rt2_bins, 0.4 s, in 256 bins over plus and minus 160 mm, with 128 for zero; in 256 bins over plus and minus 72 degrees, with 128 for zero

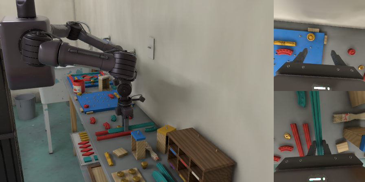R 448 -69 74, 0 0 -100, 0 -100 0, 21. L 570 336 86, 12 0 -99, 0 -100 0, 82. Base. Camera 49 -1244 719, 34 87 -34, 93 -36 0

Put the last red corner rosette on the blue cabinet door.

0 128 128 128 128 128 128 255 122 41 125 128 135 128 155 128 128 128
